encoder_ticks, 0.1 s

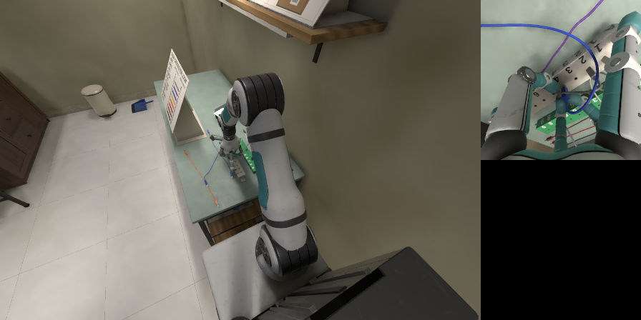R joints 6 37 101 -5 41 93, 601 -73 35, 1 -6 -100, -8 -99 6, 18, tips 0 -18 133, 109 -35 132, 11 14 132, -9 14 132, -112 -37 130. Torso joints 640. Base. Head -25 51. Camera 11 154 780, 57 -27 -78, -42 -91 0
2118,2470,3203,1987,2511,3103,18,0,-18,133,109,-35,132,11,14,132,-9,14,132,-112,-37,130,640,0,0,2048,1762,2630

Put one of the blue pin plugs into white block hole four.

2124,2462,3200,2005,2520,3083,18,0,-18,133,112,-36,130,10,13,133,-10,14,133,-113,-37,129,640,0,0,2048,1762,2630
